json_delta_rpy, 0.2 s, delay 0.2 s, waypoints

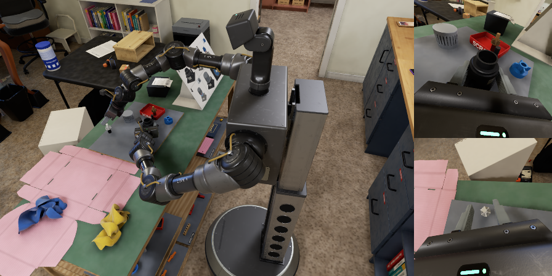R 799 -150 100, 67 10 -74, 15 -99 0, 44. L 600 -205 39, 31 -89 -33, -94 -33 0, 58. Base. Camera 37 776 968, 18 -70 -69, -98 -21 -4

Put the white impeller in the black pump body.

{"right": {"position": {"x": 2.0, "y": 0.4, "z": -20.0}, "grip": 0.24}, "left": {"position": {"x": 1.3, "y": 1.4, "z": -4.0}, "rotation": {"roll": 0.3, "pitch": 0.3, "yaw": 0.5}, "grip": 0.41}, "base": {"forward": 0.0, "left": 0.0, "turn_left": -0.1}}
